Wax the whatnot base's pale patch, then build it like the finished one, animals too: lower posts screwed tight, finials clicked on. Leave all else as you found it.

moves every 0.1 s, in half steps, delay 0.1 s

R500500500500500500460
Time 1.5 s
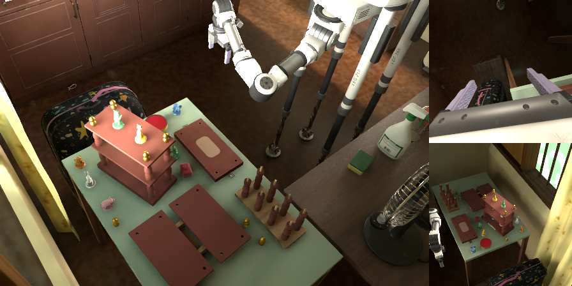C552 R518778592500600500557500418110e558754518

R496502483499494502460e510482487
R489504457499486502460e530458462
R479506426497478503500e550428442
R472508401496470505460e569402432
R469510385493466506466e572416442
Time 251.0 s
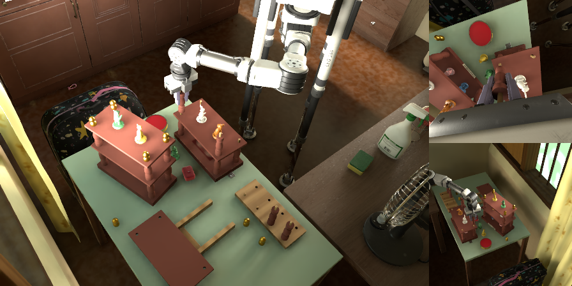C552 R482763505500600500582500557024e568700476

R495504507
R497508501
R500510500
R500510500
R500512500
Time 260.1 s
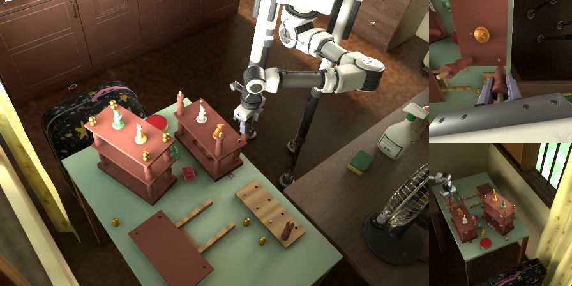C552 R540762472500600500564500576024e630703483

hold
R501500498500500500500
hold
R497502503
R493502506
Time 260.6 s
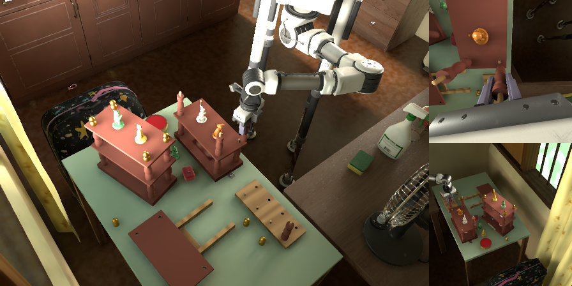C552 R539762471500600500565500576024e630704483

R493502508
R493502506e494494498
R492502505e493492497
R491502507
R493504508
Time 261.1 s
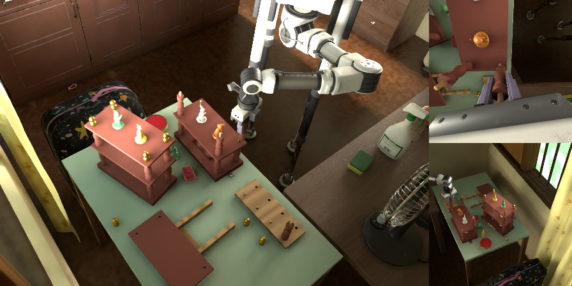C552 R538763473500600500565500576024e628703482

R493504506
R495506502
R497508501
R500510500
R502512501
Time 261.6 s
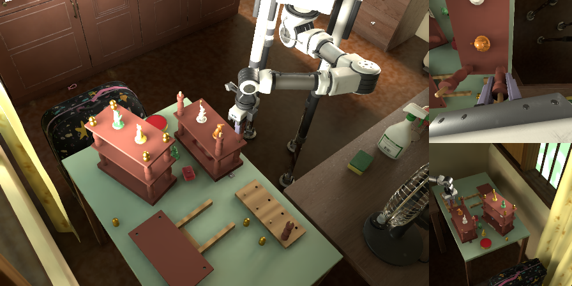C552 R536765474500600500565500576024e627704481

R500512500
R500512500
R500512500
R500512500
R500510500
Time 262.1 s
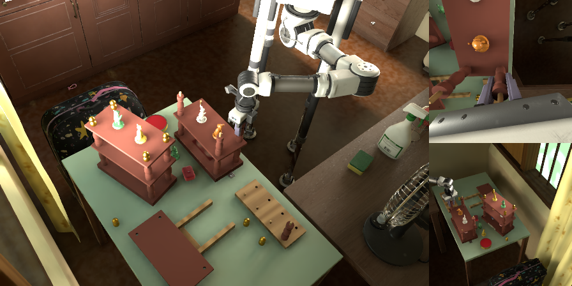C552 R536768474500600500565500576024e627705481

R500510500
R500508500
R500506500
hold
hold
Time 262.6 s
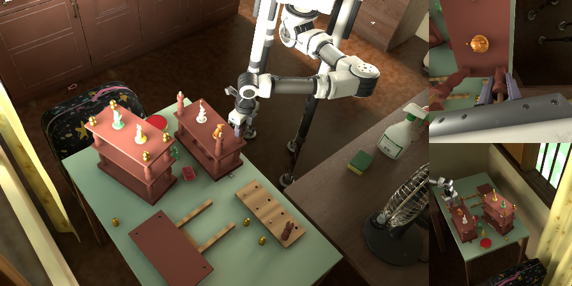C552 R536769474500600500565500576024e627706481

R500502500
R500500500500500500518
hold
hold
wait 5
R500470500
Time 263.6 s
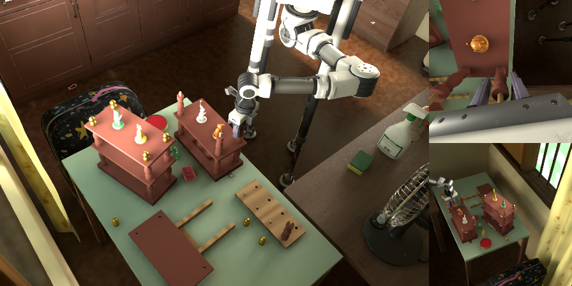C552 R536769474500600500565500576042e627706481

R500436500e499462508
R500402500500496500500
R501382498500492500500
R508378486500488500500
R517388466501482498500e499446519
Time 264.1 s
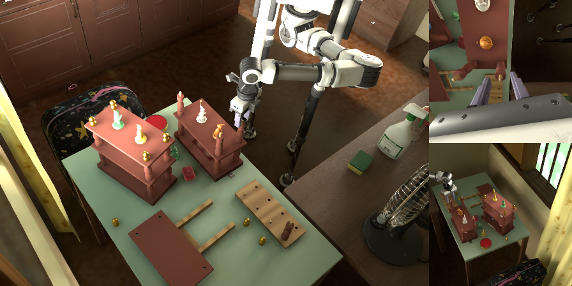C552 R536750474499600500562501578042e627697483

R533424431501476498500e511466517
R549464401500474500500e516490513
R560492384500472500500e519508507
R561500382500474500500e510510502
R559500381500474500500e500510496
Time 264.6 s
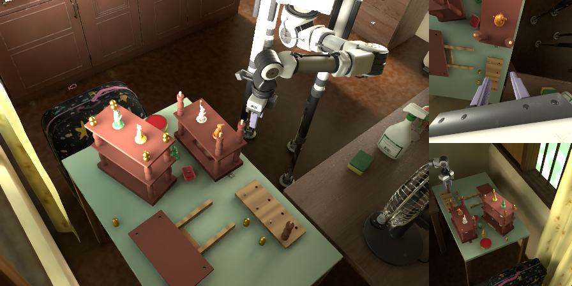C552 R546733454500600500545500589042e629690487

R559502381498472499500e492508493
R561502382498472499500e487508490
R561502382498474499500e474508484
R559502381498474499500e463508479
R558506383498472499500e452510475
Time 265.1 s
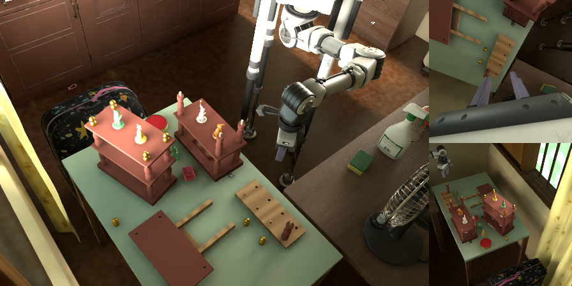C552 R562733423500600500521500598042e626693485

R557520387498470499500e444518472
R550542397498468499500e441528471
R532580429498468499500e466544476
R514614463498470499500e501558487
R505632487498472499500e519564490
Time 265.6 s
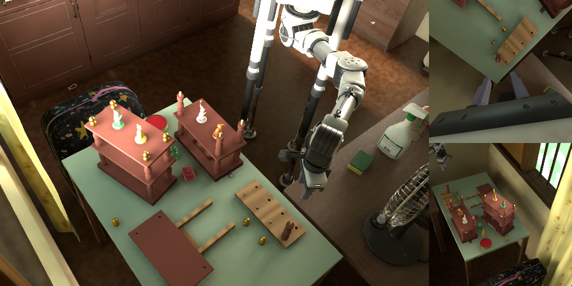C552 R576742397500600501494499600042e614699477

R501634496500472500500e519564495
R499632497500474500500e512558496
R498626499500476500500
R500600500498484499500
R500570500498492499500
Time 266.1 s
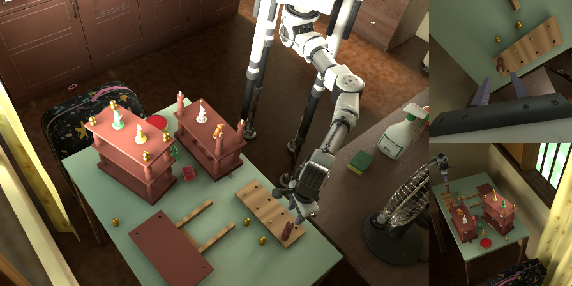C552 R576777395500600501470499595042e617715476

R500534500
hold
hold
hold
hold
R500510500
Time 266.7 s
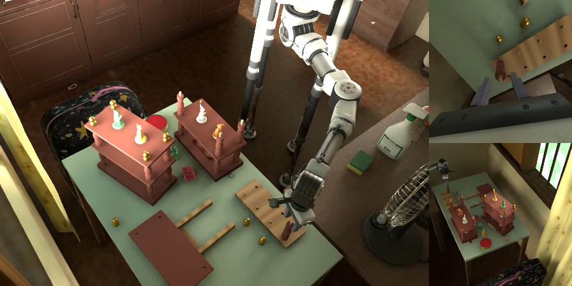C552 R576786395500600500466500594042e617721476

R500524500
R500536500
R500544500
R500548500e494522498
R502546501e494518498
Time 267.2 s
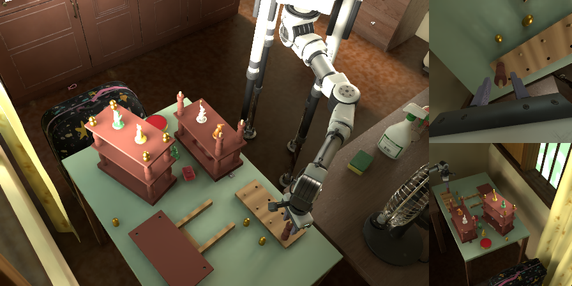C552 R576793395500600500466500594042e617724476

R501536498
R500524500
R500514500
hold
hold
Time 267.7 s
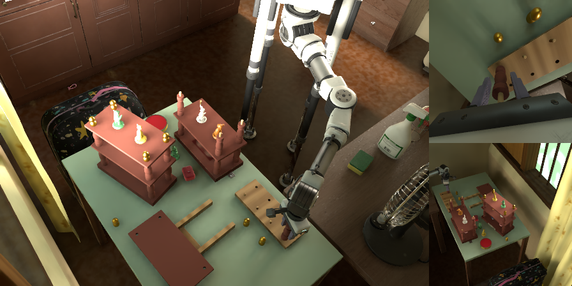C552 R576802395500600500466500594042e616728476

R500498500500500500460
R500500500500500500460
R500500500500500500460
R500500500500500500463
hold
hold
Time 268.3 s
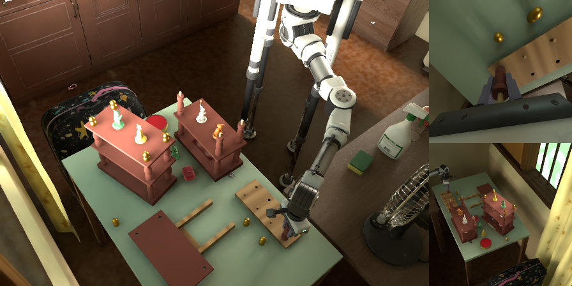C552 R576802395500600500466500594024e616728476

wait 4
R500486500
R499468502
R495440507500504500500
R492418514500508500500e518452503
R486398525500512500500e523442507
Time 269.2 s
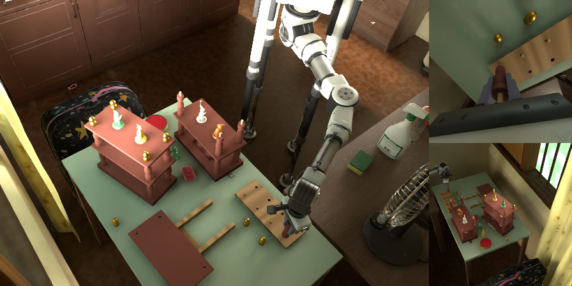C552 R576795396500600500468500595024e617725476

R481386533502516501500e522436511
R478382534502520501500
R477382536502520501500
R477382536500520500500
R477382538500520500500e502438511
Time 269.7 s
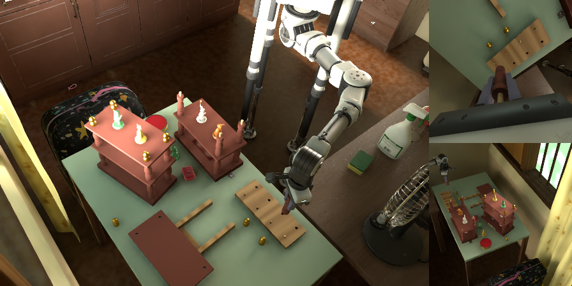C552 R571765404500600500482500598024e622709479

R470388549501524498500e502438516
R464400561503528499500e502444516
R451422576502532501500e507458516
R444444590502536501500e511470515
R438470600500538500500e511482511
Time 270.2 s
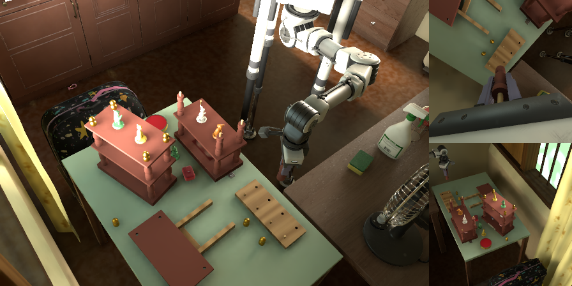C552 R562738418500600500506500600024e624695483

R434488605500538500500e508490507
R433500607502538501500e501496503
R433502607502540501500e491498496
R431502606502540501500e483498494
R431502606502538501500e476496491
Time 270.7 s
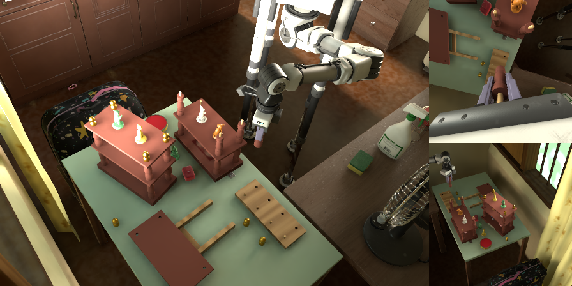C552 R545733446500600499540500592024e625691484

R431502606502538501500e468496488
R433502607502540501500e456494485
R433500607502540501500
R433500607502538501500
R433500607500538500500
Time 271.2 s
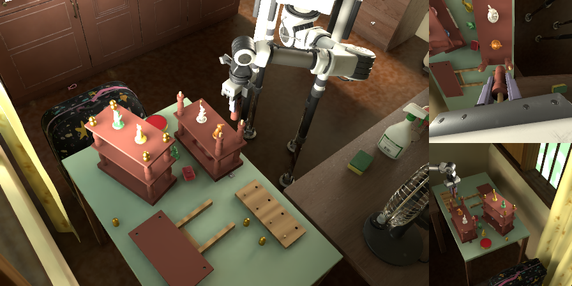C552 R527733474500600500570500571024e616690481

R433500607500538500500
R434504605502540501500e418488490
R435512601502540501500
R443540592500542500500
R451572577500544500500
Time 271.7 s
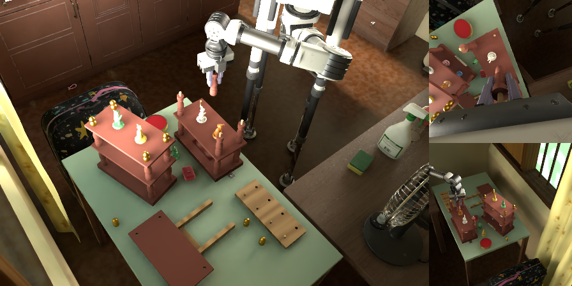C552 R509734502501600500591500541024e595687478

R463598557502542501500
R477608538501536503500e460554487
R490592520501522503500e480544490
R497564507e490530494
R499534502500502500500
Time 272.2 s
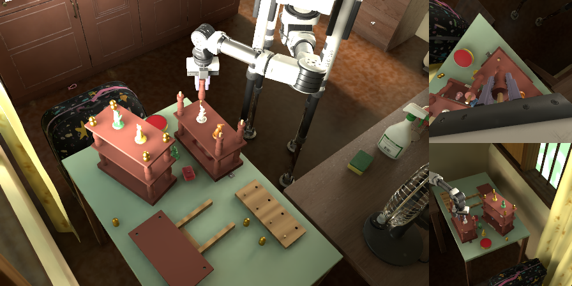C552 R501758516500600500600500509024e581699474

hold
hold
hold
hold
hold
R499500504
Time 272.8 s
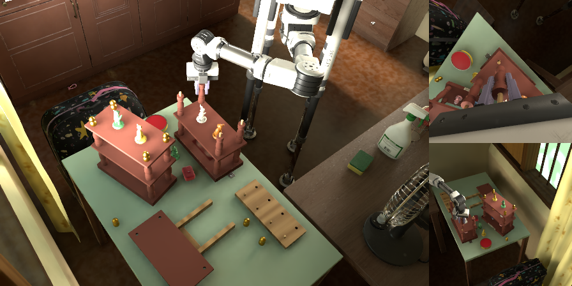C552 R501762517500600500600500508024e580701474

R499502508
R498504510
R498502510
R500502511
R500502511
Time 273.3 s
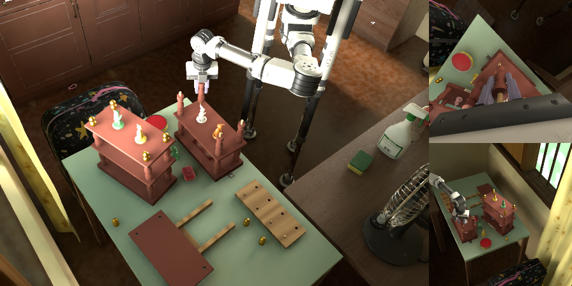C552 R500763519500600500600500508024e579701474

R498504510
R498504510
R500506506
R501508503
R500510500
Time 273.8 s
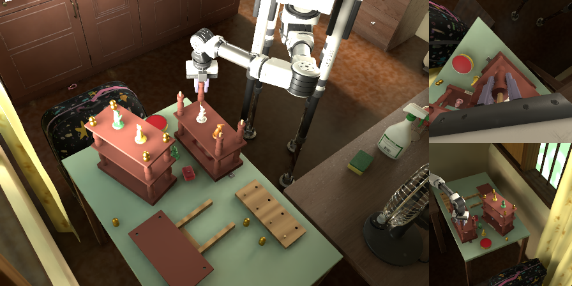C552 R500764521500600500600500508024e578701474

R498512499
R500512500
R500512500
R500512500
R500512500
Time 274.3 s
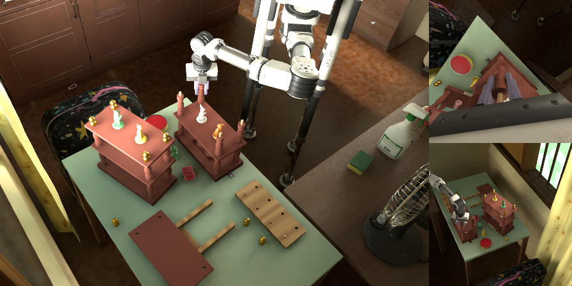C552 R500767521500600500600500508024e577703474

R500512500
R500510500
R500508500
hold
hold
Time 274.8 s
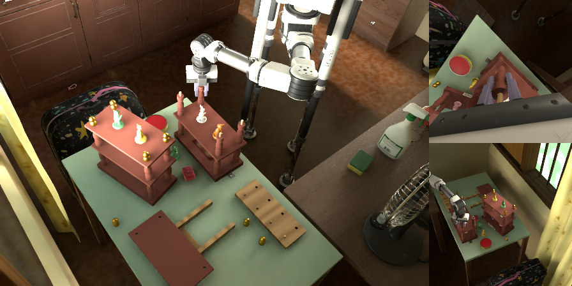C552 R500769521500600500600500508024e577704473

R500502500
R500500500500500500518
hold
hold
hold
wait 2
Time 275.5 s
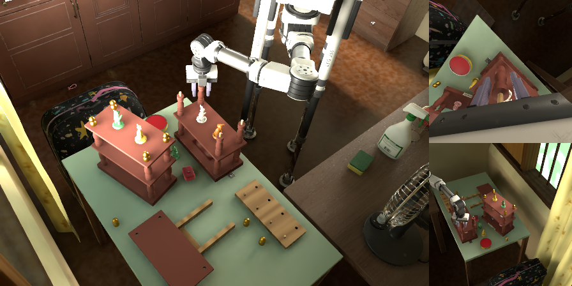C552 R500769521500600500600500508042e577704473

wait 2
R500470500e503482503
R500436500e505462508
R500402500499506497500
R501384498500514496500
R499378485501524492500
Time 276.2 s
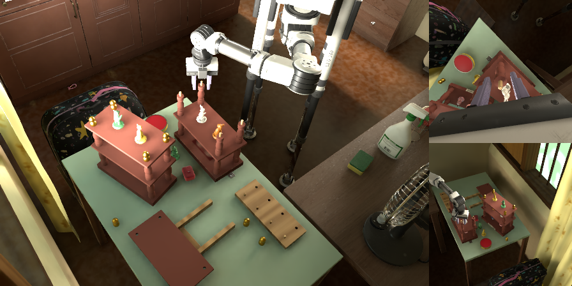C552 R500757521500600500600500507042e578698475

R499388463501532487500
R497424424499540485500e495478509
R498464390496546483500e499496502
R497490370494548483500e502498501
R496500366494548483500e500482506
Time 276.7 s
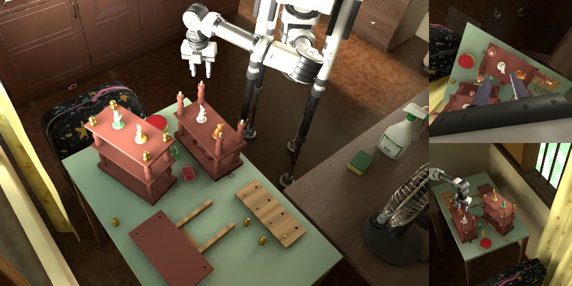C552 R500734506511599497596489476042e577691477

R496500366491546484500e498484506
R497500364489546485500e493496502
R495502363488548487500e489502500
R494502360488548487500e489502502
R494502360485548488500e489502502
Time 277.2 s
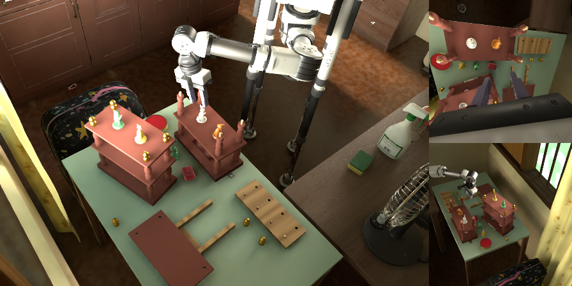C552 R499733471521596483575473440042e576689478

R492500360485548490500e489504500
R491500362482548491500e492504499
R491500362482548491500
R489500361481548493500
R488502360481548495500
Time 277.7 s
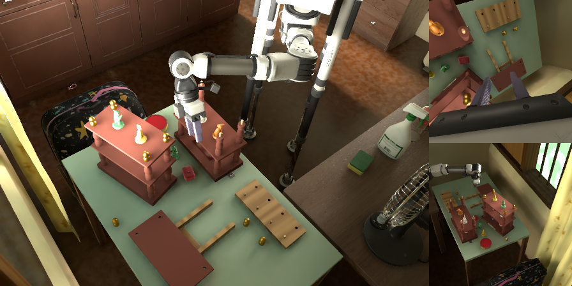C552 R497733435519591463541458419042e573690478

R489500361480548497500
R489502363479548498540e496522494
R487518368477552500540e504532489
R484540380476556501540e517542485
R487578418475556503540e547554478
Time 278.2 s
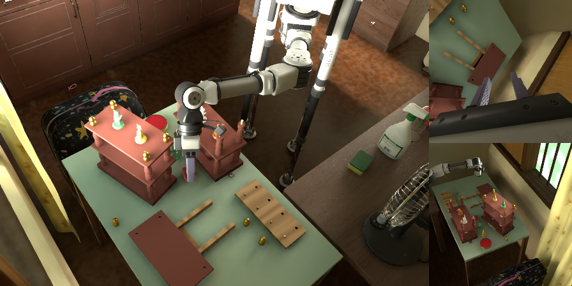C552 R493734399501583444502444417050e571697476

R489610457477552504540e569568477
R489626485481550505531e576574482
R489630496482550508500e570580486
R491630501482548508500e561586491
R490630503483546511500e548590497
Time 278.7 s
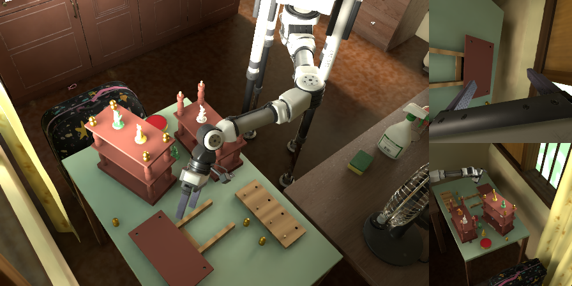C552 R490761388469571437469430436110e586714472

R490630503487546512500e536590506
R490624503489542511500e522584511
R495596502491526507500e503560508
R499572504497512503500
R499534502
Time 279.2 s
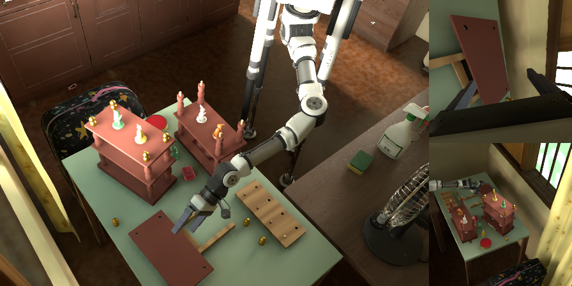C552 R488794389441560446455420459110e593737473

hold
hold
hold
R493508495
R488518491
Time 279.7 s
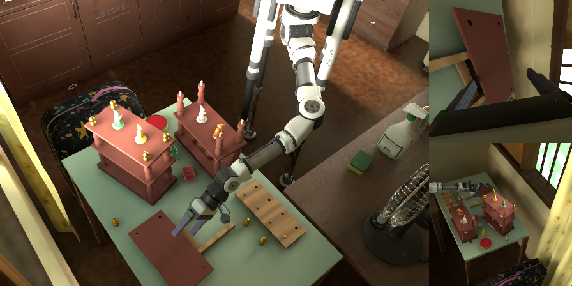C552 R488797389441560447455420460110e593738473

R482524485
R479526481
R477524481
R479520481
R484512485
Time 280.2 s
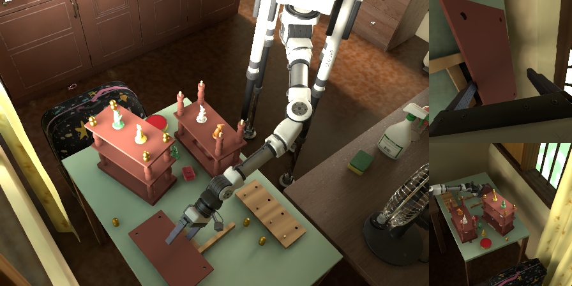C552 R483803385441560447455420459110e584741474

R490508492497498501460
R497502497497498503460
R502498501495500507460
R506494502492500510460
R509494505489500511460
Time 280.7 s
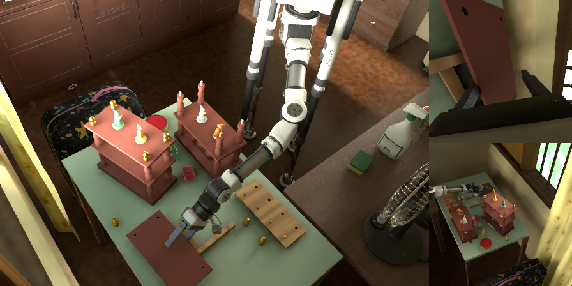C552 R481805383439557445458418462080e580744475

R508494507489500513460e535520505
R506494507489500513460e531528508
R506494507489500513460
R508494507489500513463
R508492507489500513500
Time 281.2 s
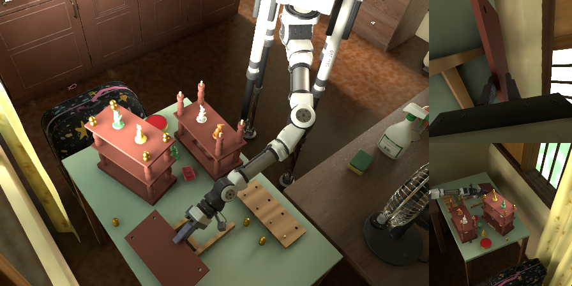C552 R483803385433544440468410470016e588751476

R509494505489500511500
R509502505493500508500
R506498502495500507500
hold
hold
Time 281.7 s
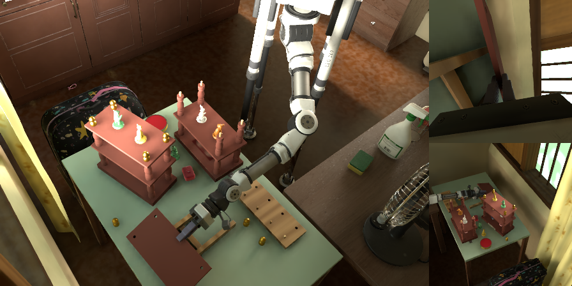C552 R485802386430533437476405478010e593762481

R500496500
hold
R500496500
R500484500
R500468500
R500444500
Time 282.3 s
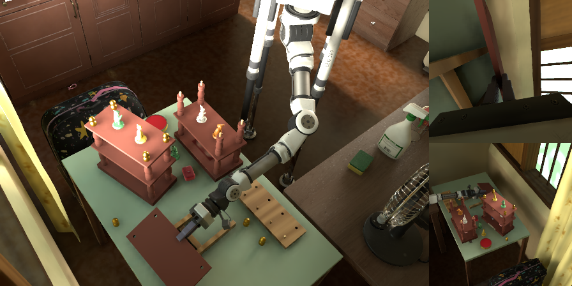C552 R484800386430533437476406478009e593762481

R500424500
R500402500
R500390500
R500384500
R499382502
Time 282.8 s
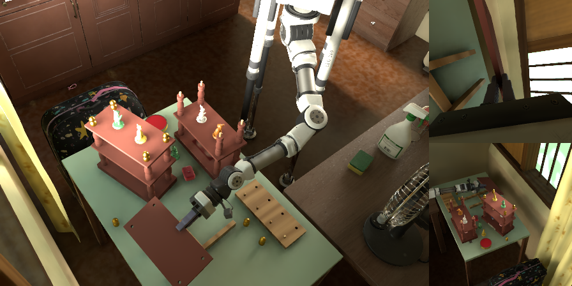C552 R485779386430533437476406477009e599751477

R499384502
R499384502
R500384500
R500384500e504418491
R500384500
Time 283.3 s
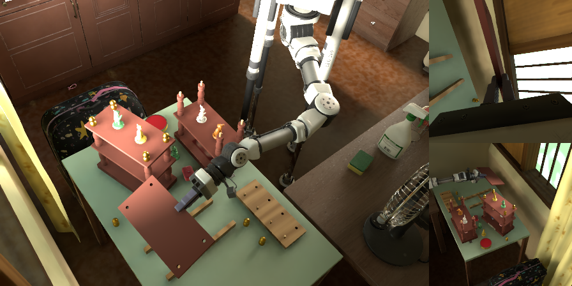C552 R485746386430533437476406478009e602727472

R499382502
R499384502
R500388500
R500410500e490448503
R498436499e492462503
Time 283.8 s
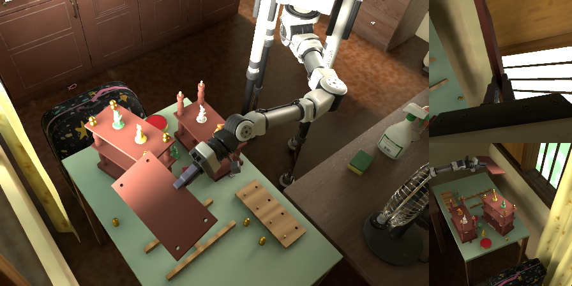C552 R485719386430533437476406477009e601713472

R500468500
hold
hold
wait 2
B499499500
B497495501
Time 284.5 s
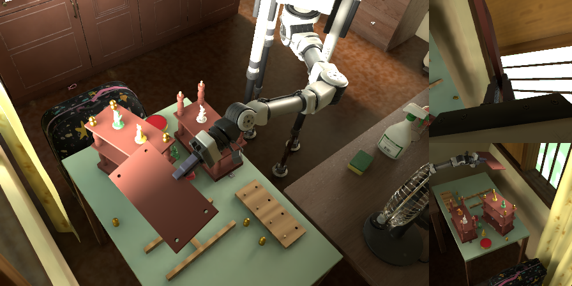C552 R485710386430533437476406478009e600707473

R500498500 B494490501
B490484502
B486479502
B483475503
B481471504
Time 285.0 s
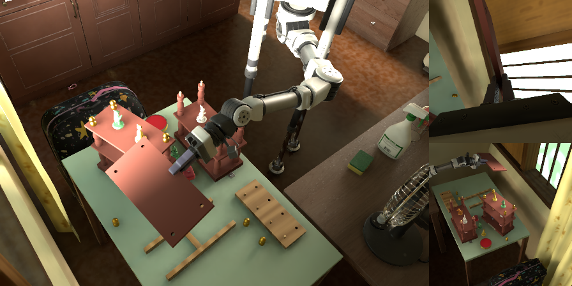C552 R481710391430533436476406477009e596707479

B479467504
B477463504
B475460505
B473459506
B472458505
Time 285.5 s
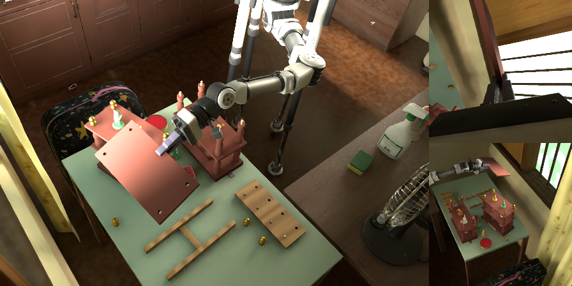C552 R471710406431533435476406477009e585707495

B472457505
B472456505
B473456506
B474458505
B475460505
